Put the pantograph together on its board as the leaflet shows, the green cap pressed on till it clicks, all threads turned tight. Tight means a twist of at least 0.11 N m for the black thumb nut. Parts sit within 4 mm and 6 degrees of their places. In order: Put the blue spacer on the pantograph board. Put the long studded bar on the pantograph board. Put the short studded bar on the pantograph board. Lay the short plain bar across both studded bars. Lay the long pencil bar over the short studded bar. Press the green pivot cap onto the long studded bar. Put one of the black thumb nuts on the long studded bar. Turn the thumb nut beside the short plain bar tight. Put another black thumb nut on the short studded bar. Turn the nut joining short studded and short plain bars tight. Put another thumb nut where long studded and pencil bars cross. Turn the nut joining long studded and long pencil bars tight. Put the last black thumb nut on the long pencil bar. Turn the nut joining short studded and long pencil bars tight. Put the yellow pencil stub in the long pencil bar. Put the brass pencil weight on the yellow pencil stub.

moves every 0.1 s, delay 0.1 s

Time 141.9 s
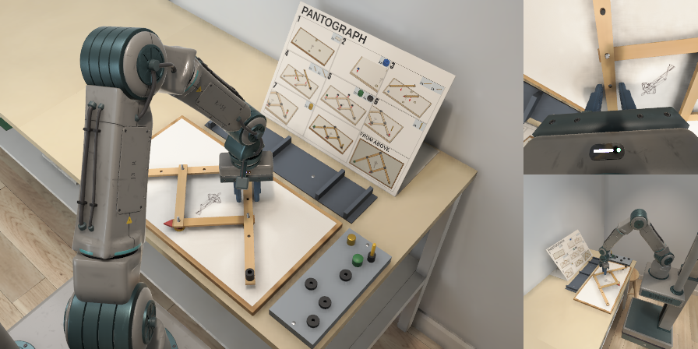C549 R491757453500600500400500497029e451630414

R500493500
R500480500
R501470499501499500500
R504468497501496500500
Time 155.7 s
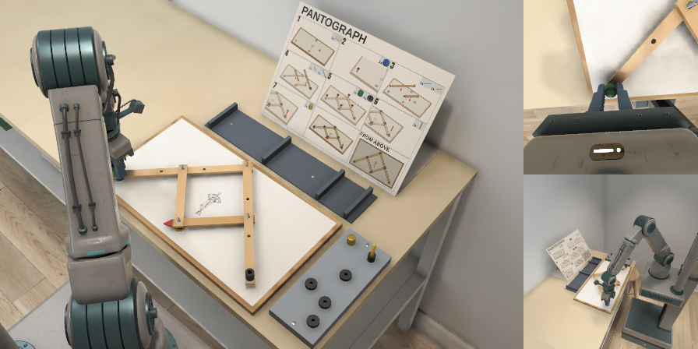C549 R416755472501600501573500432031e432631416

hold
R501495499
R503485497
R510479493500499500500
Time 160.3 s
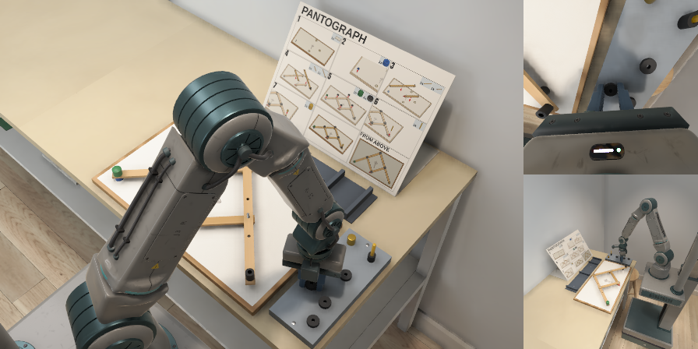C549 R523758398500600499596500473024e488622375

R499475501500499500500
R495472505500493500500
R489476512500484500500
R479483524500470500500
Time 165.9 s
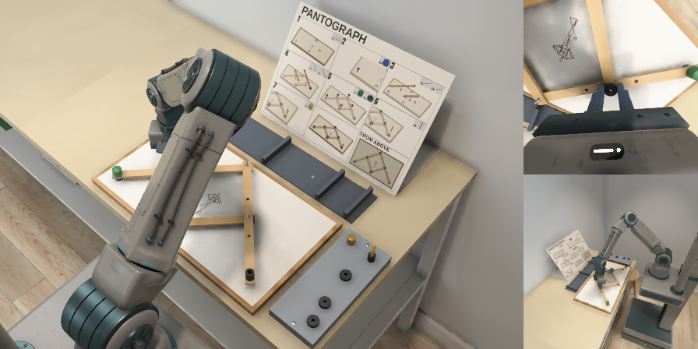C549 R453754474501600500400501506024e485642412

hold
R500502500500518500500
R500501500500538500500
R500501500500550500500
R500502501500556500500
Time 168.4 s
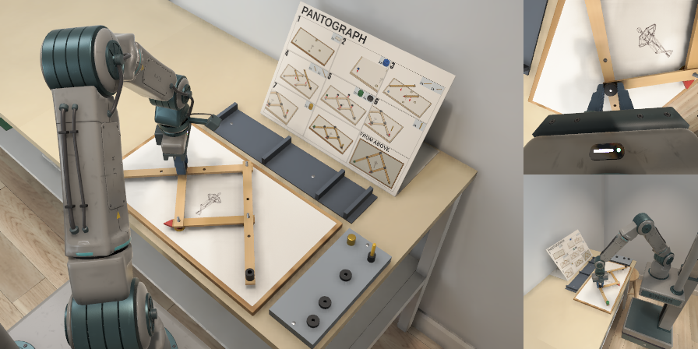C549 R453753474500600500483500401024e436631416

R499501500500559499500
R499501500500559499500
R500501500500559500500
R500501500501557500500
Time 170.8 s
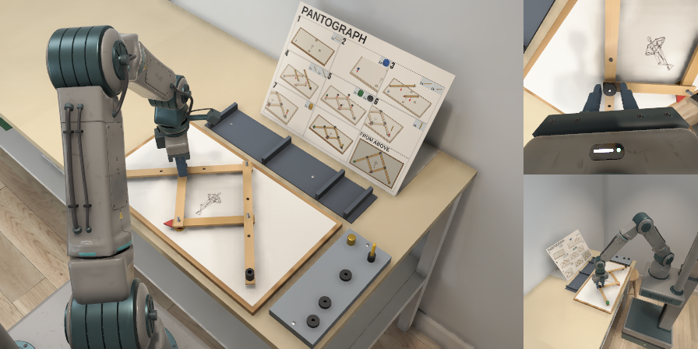C549 R453753474501600500528499404034e438631415

R500500500500442501500
R500500499500441500500
R501500500500441500500
R500500500499441500500
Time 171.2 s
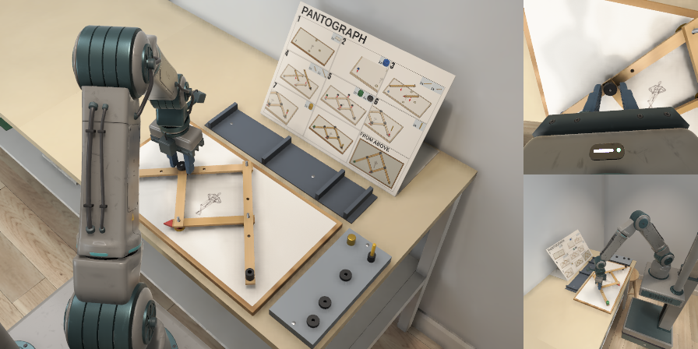C549 R453754474501600501592499462034e448630415

R500500500499441500500
R500500500500441500500
R500500500500442500500
R500500500500442500500
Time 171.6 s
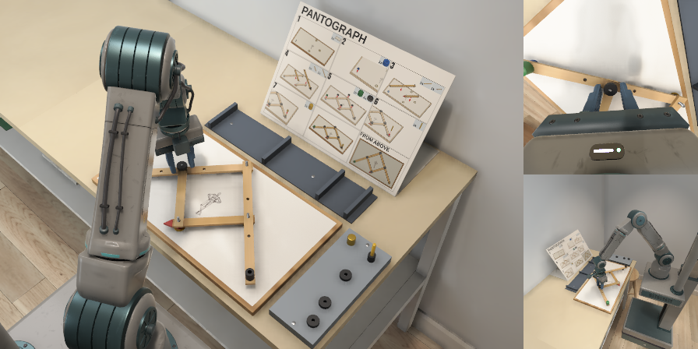C549 R453754474501600500588499548034e457631414

R500500500500441500500
R500500499500441500500
R500500499500441500500
R500500500500441500500
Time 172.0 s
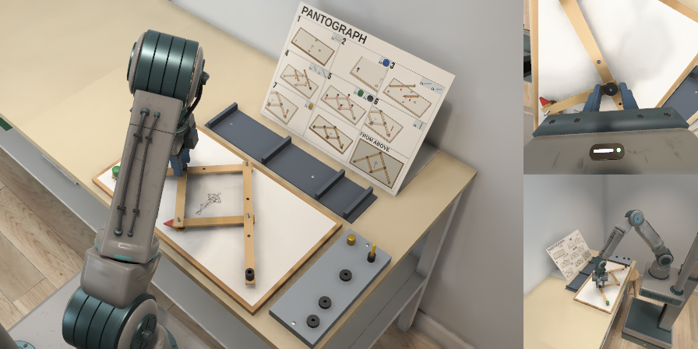C549 R453754474501600500518500598034e466633413

R500500500500441500500
R500500500500442500500
R500501500500442500500
R500500500500443500500
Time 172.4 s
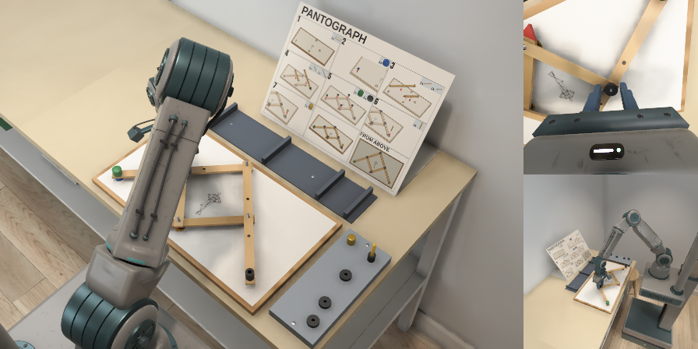C549 R453754474501600500435501576034e476636413

R500500500500452500500
R500500499500463500500
R500500500500473500500
R500500500500481500479
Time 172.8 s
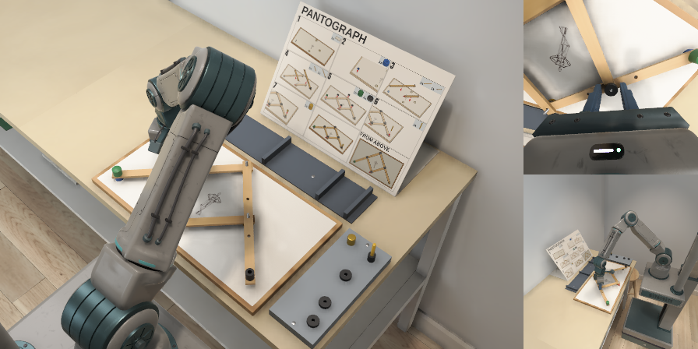C549 R453754474501600500402501519034e483641412

R500500500500489500500
hold
hold
hold
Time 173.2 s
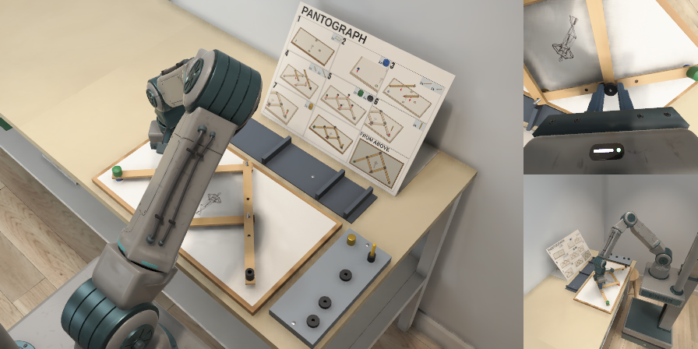C549 R453754474501600500400501505024e485642412

hold
R500500500500519500500
R500501500500538500500
R500501500500550500500
R500501500500556501500
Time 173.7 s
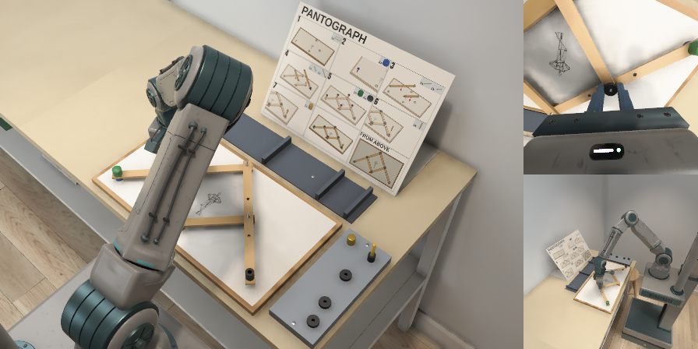C549 R453754474501600500409501541024e482640412

R500501500500558500500
R500501500500559500500
R500501500500559500500
R500501500500559500500
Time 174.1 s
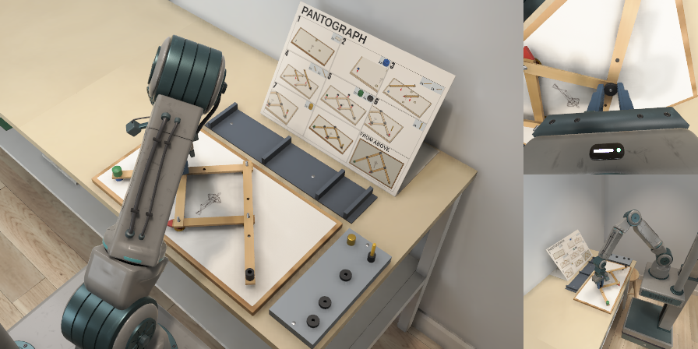C549 R453754474501600500474500597024e473635413

R500501500500559500500
R500501500500559500500
R500501500500559500500
R500501500500559500500
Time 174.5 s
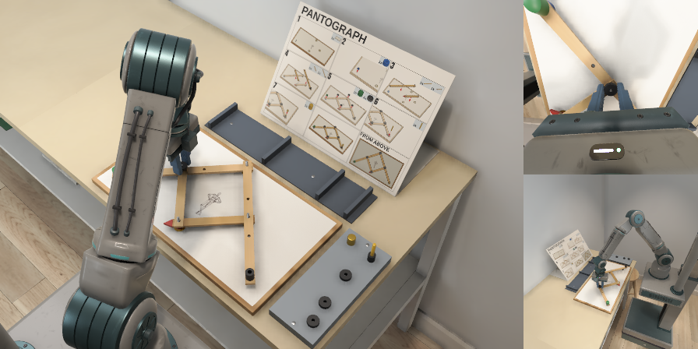C549 R453754474501600500559499581024e464632413

R500501500500559500500
R500501500500559500500
R500501500500559500500
R500501500500559500500
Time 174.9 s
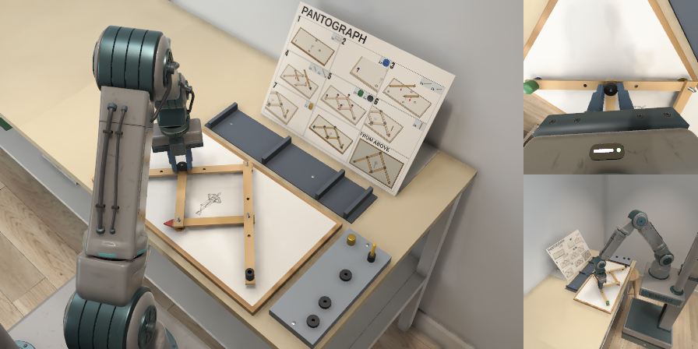C549 R453754474501600500600499504024e454631414

R500501500500559500500
R500501500500559500500
R500501500500559500500
R500501500500558500500
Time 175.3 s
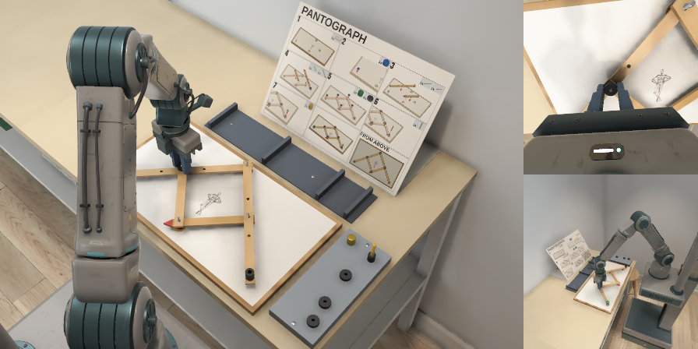C549 R453754474501600500566500425024e446630415

R500501500500558500500
R500501500500559500500
R500501500500559499500
R500501499500559499500
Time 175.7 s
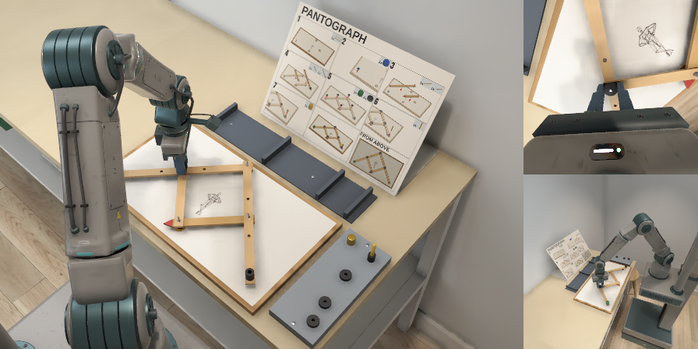C549 R453754474501600500483500402024e437631416

R500501499500559500500
R500501499500559500500
R500501500500559500500
R500501500500557500500
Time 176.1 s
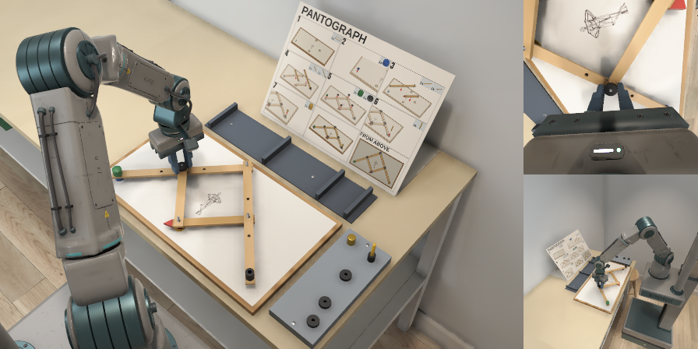C549 R453754474501600500412500452024e427633417

R500501500500547499500
R500501500500536499500
R500501500500527500500
R500501500500520500510
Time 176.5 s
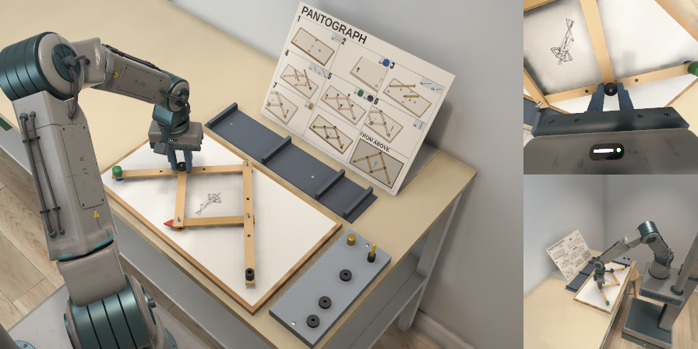C549 R453754474501600500401501516024e419636418

R500501500500511500500
hold
hold
R500500500500497499500
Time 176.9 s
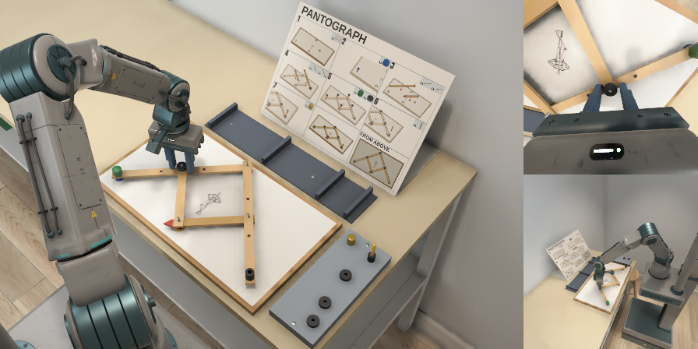C549 R453754474500600500404501530034e417637418

R500500500500481500500
R500499499500464500500
R501499499500451500500
R500499500500444500500
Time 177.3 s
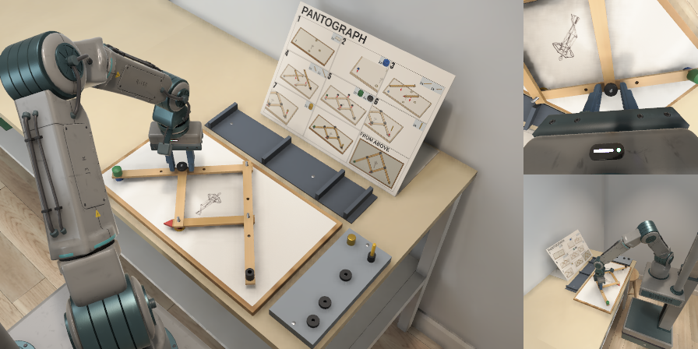C549 R453754474501600500400501493034e420636418

R500499500500442500500
R501499500500441500500
R500500499499441500500
R500500500499441500500
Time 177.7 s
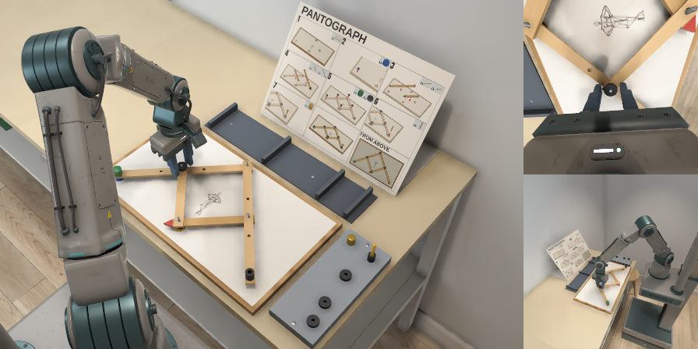C549 R453754474501600500443501418034e429632416

R500500501500441501500
R501500500500441501500
R501500500500441500500
R500499500500442500500
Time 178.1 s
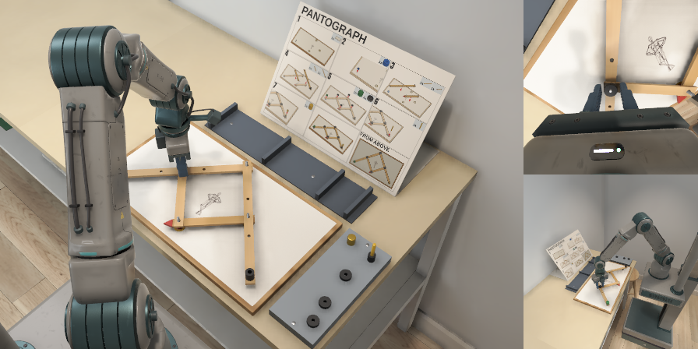C549 R453754474501600500528500404034e439631416

R500499500499442500500
R500500500499441500500
R500501500500441500500
R500500500500441500500
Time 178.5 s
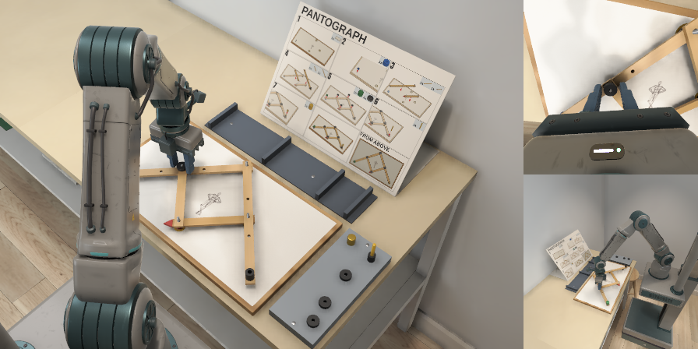C549 R453754474501600500592499462034e448630415

R500500499500441500500
R500500500500441500500
R500500500500442500500
R500500500500442500500
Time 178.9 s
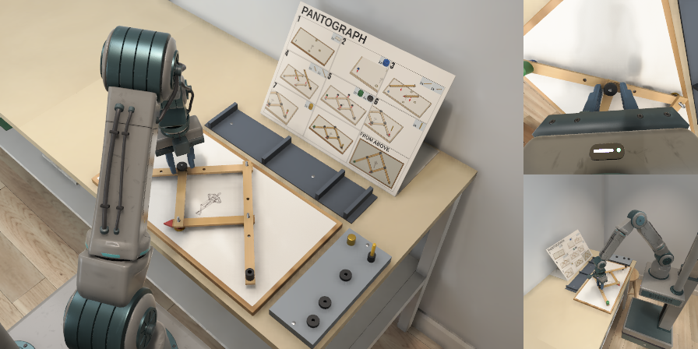C549 R453754474501600500588499548034e457631414

R500500499499441500500
R500500499499441500500
R500500500500441500500
R500500500500441500500
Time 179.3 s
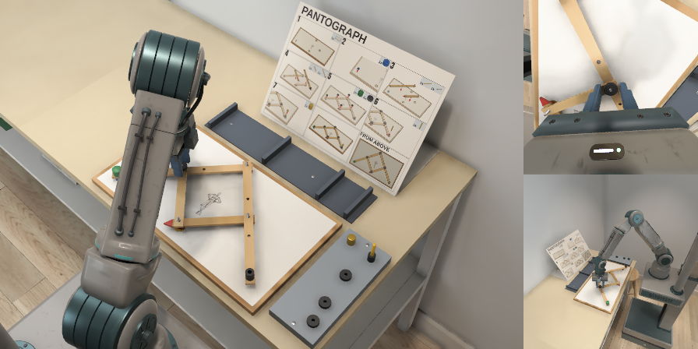C549 R453754474501600500518500598034e466633413

R500500500500441500500
R500500500500442501500
R500501500500442501500
R500500500500443500500e518509499
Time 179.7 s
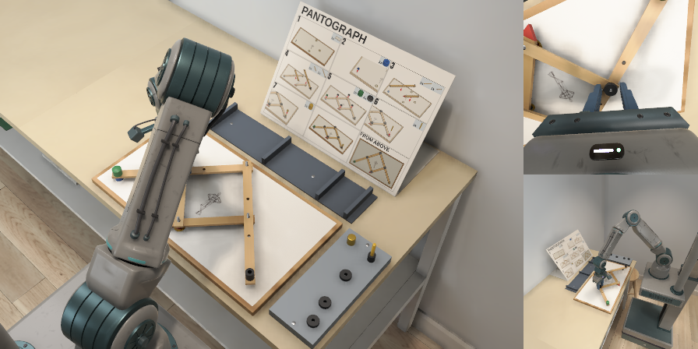C549 R453754474501600500435501576034e476637413

R500500500500452500500
R499500499500463500500
R501500500500473500500
R500500500500480500479
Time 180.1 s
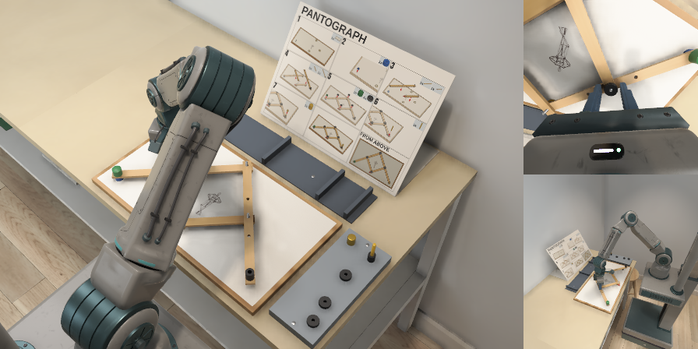C549 R453754474501600500402501519034e483641413

R500500500500490500500
R500500500500497500500
hold
hold
hold
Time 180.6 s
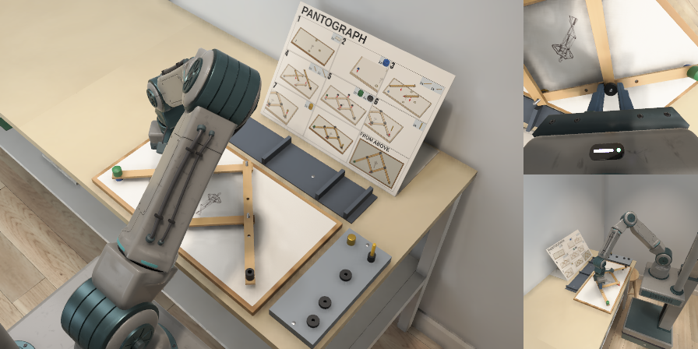C549 R453754474501600500400501505023e485642413

R500500500500519500500
R500501500500538500500
R500501500500548500500
R500501500500553500500
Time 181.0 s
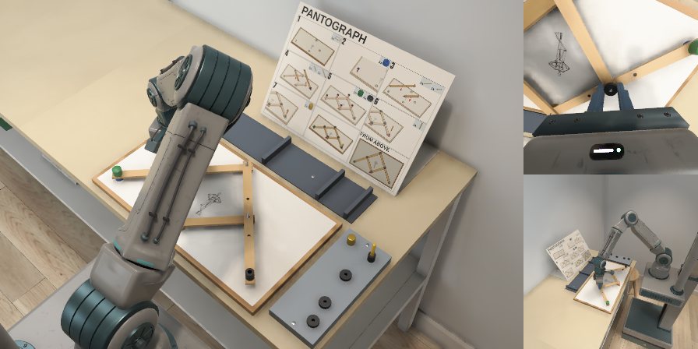C549 R453754474501600500409501541023e482640413

R500501500500556500500
R500501500500557500500
R500501500500556500500
R500501500500556500500
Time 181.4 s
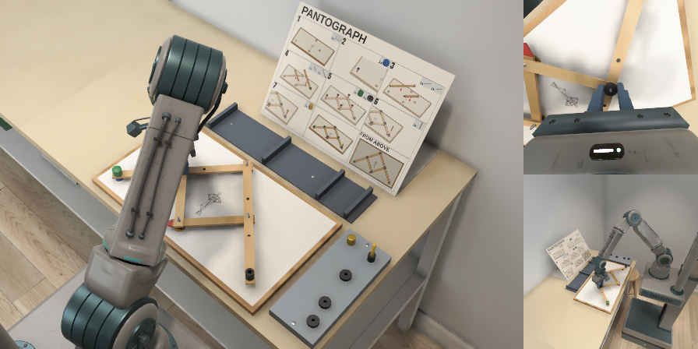C549 R453754474501600500470500596023e473636413

R500501500500556500500
R500501500500556500500
R500501500500557500500
R500501500500557500500
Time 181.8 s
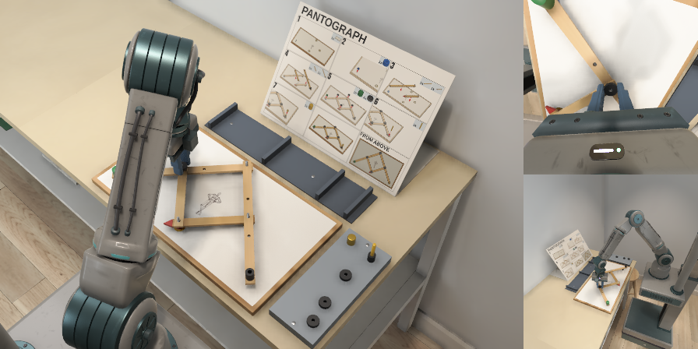C549 R453754474501600500552499585023e464633414

R500501500500556500500
R500501500500556500500
R500501500500556500500
R500501500500556500500
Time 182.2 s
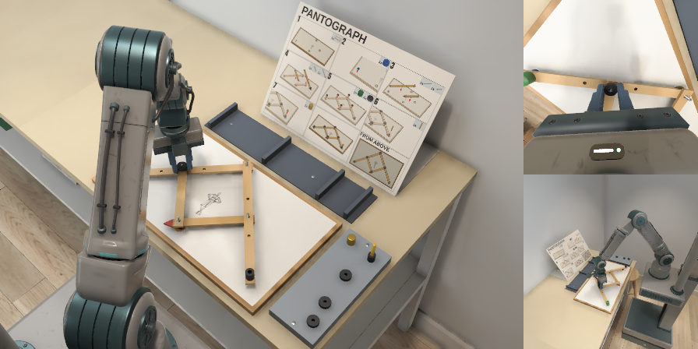C549 R453754474501600500599499516023e455631414

R500501500500556500500
R501501499500556500500
R501501499500556500500
R500501499500557500500
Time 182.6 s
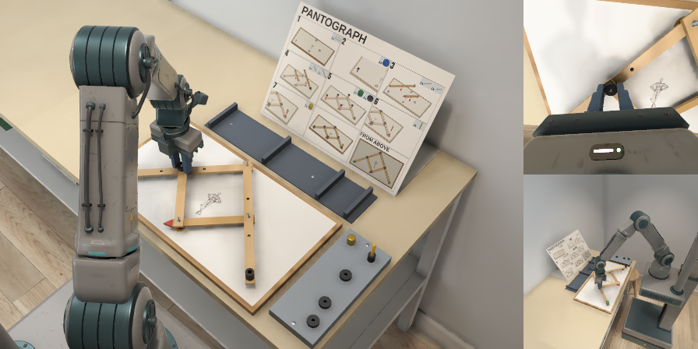C549 R453754474501600500577500437023e447630415

R500501499500557500500
R500501499500556500500
R500501500500556500500
R500501500500556500500
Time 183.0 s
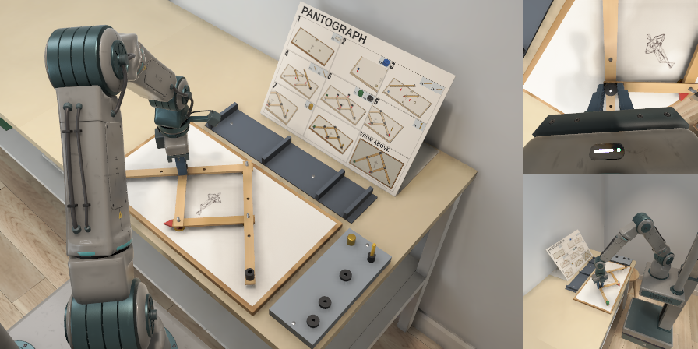C549 R453754474501600500503500400023e438631416

R500501500500556500500
R500501500500555500500
R500501500500549500500
R500501500500541500500
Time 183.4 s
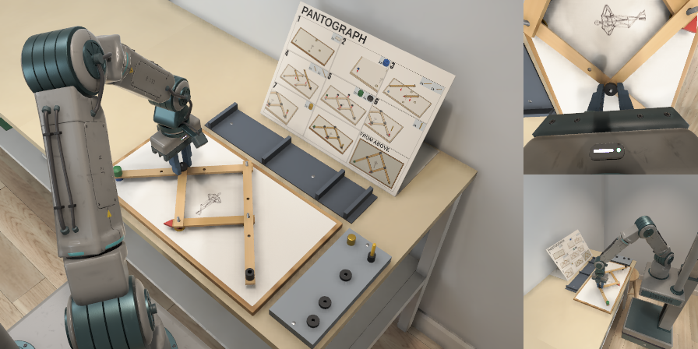C549 R453754474501600500428500431023e429633417

R500501500500532500500
R500501500500523500500
R500501500500512500500
R500501500500504500500
